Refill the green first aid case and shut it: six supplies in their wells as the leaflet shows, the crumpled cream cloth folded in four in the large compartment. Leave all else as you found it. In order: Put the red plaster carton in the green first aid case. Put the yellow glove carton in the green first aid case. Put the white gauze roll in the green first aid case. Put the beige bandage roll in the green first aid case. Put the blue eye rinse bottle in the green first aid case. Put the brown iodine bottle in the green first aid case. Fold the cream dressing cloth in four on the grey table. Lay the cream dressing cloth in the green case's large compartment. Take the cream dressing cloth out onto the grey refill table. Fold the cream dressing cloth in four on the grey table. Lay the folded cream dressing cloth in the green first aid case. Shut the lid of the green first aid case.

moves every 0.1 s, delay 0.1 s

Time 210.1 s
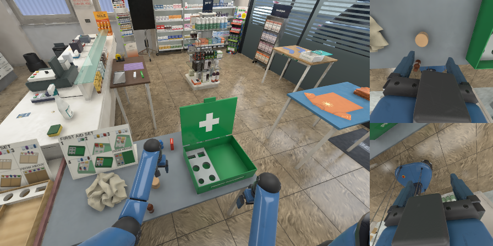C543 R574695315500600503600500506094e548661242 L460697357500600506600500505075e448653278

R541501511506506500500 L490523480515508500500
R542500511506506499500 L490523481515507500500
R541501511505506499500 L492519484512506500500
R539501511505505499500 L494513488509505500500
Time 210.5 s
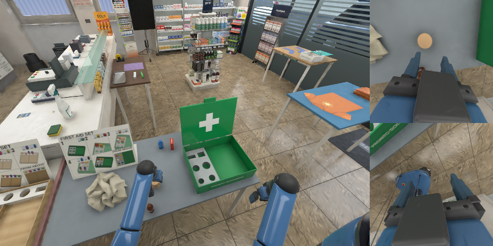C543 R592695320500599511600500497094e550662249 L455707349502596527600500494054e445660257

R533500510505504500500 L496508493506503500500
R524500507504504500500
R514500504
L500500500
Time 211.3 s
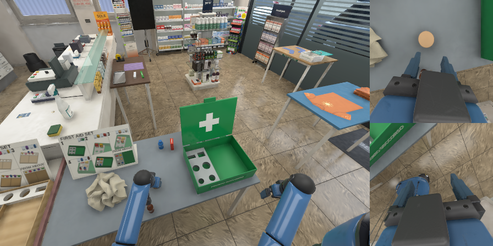C543 R605696324502598517600500491094e556661255 L454710347503594534600500490054e444661247

hold
B503496502
B509490506
B516483510
B521477513
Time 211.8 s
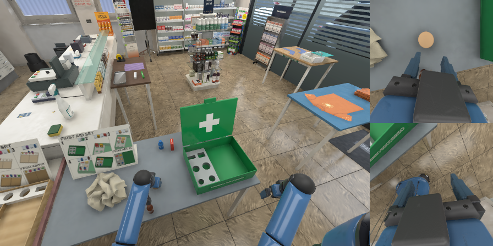C542 R605695325502598518600500491094e557661256 L455710347503594534600500490054e445661249

B526472516
B530467519
B534463521
B536461523
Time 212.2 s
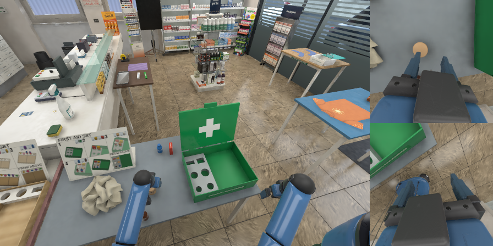C543 R605696324502598517600500491094e556661255 L454710347503594534600500490054e443661248

B538460524
B539458524
B539458524
B538460523
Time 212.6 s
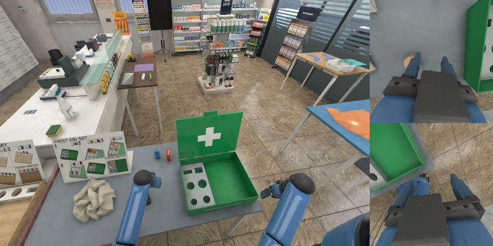C543 R605695324502598517600500491094e556661255 L454710347503594534600500490054e444661248

B536462522
B532465520
B527470518
R499498498 B523475515
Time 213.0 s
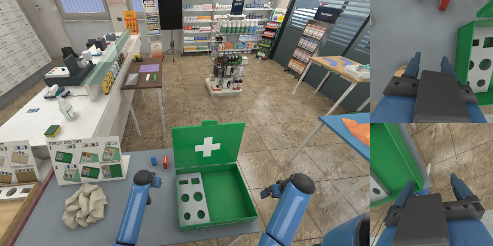C543 R605696324501599517600500491094e555661254 L454710346503594534600500490054e443661247

B518481511
B512487507
B506493504
hold
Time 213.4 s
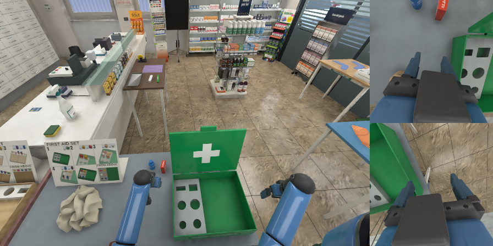C543 R605696324501599517600500491094e555661254 L454710346503594534600500490054e443661247

hold
hold
hold
hold
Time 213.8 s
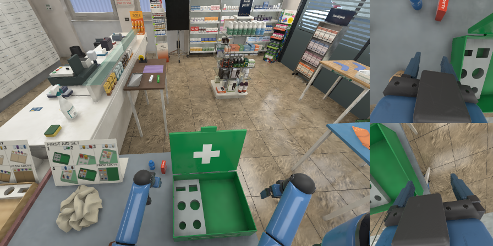C543 R605695324502598517600500491094e556661255 L454710347503594534600500490054e444661248

L501500503
L502501512
L503502523
L505503534
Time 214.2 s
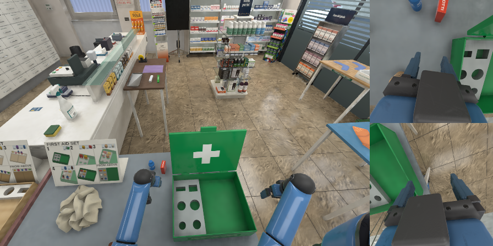C543 R605696324502598517600500491094e555661255 L454710349503594534600500490054e443661249

L507504542
L508505546
L508504546
L507503544
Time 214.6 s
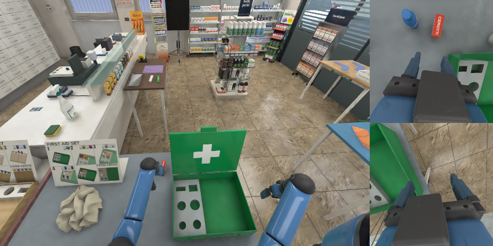C543 R605696324502598517600500491094e556661255 L457713366503594534600500490054e446657267

L506503540
L505502532
L504501522
L502500511
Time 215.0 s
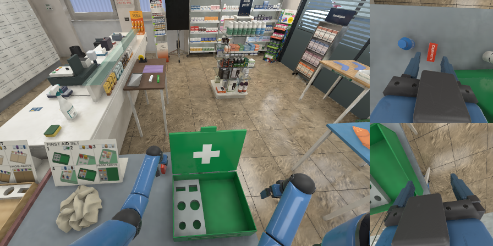C543 R605696324502598517600500491094e556661255 L460714384503594534600500490054e448649285

hold
L500500499500501500500
hold
hold
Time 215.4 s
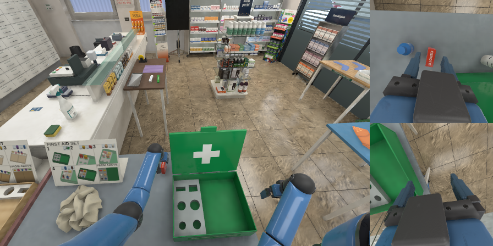C543 R605696324502598517600500491094e556661255 L460714387503594534599500490054e449647288

L500510500
L500520500
L500525500
L500525500
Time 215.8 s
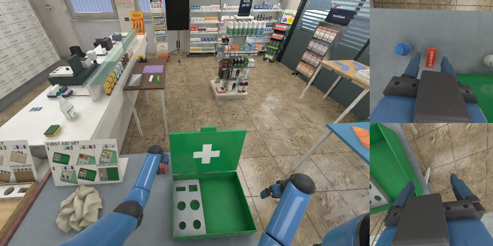C543 R605696324502598517600500491094e556661255 L460719386503594534599500490054e449646289

L500522500
L500517500501500499500
L500508499
hold
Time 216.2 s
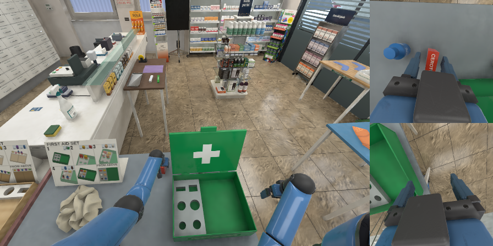C543 R605696324502598517600500491094e556661255 L460729387504594534599500490054e449643293

L500500500
L500500500500500500461
hold
hold
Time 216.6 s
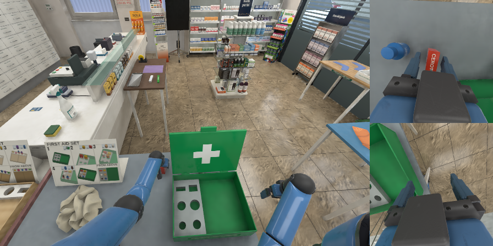C543 R605696324502598517600500491094e556661255 L460729387504594534599499490054e449644293

hold
hold
hold
hold
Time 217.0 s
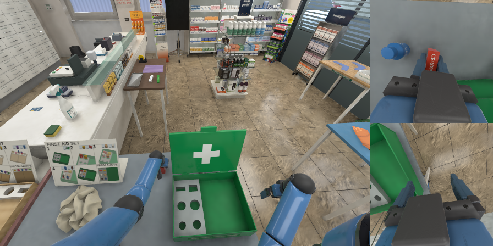C543 R605696324502598517600500491094e556661255 L460729386504594534599499490028e449644293

hold
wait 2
L500486500
L500472498
L501465487500505500500
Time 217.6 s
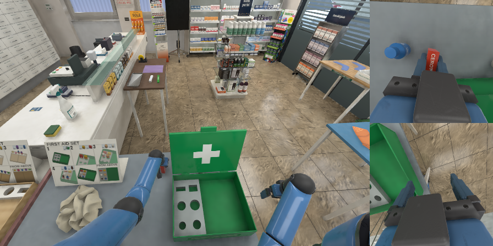C543 R605696324502598517600500491094e556661255 L460725386504594534599499490027e449645291

L503465474500511500500
L503471465499515500500
L503479461499518500500
L503484459500518500500
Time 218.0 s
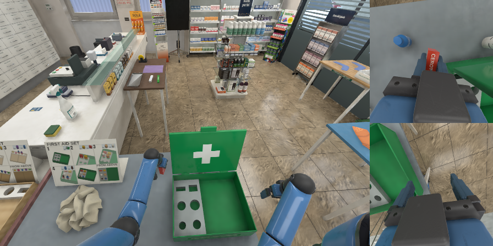C543 R605696324502598517600500491094e556661255 L461711375510594533596500473027e447653278

L503487459500518500500
L503488458499518500500
L503488458499519500500
L504489458500519500500
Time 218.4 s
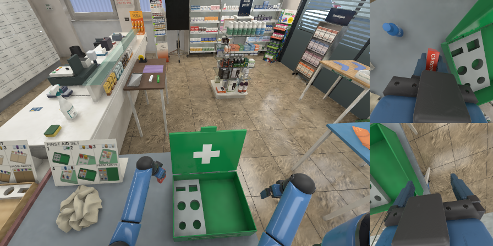C543 R605696324502598517600500491094e556661255 L463705357518594529585500448027e445659262

L504489458500518500500
L503488458499518500500
L503488458499519500500
L503489458499519500500
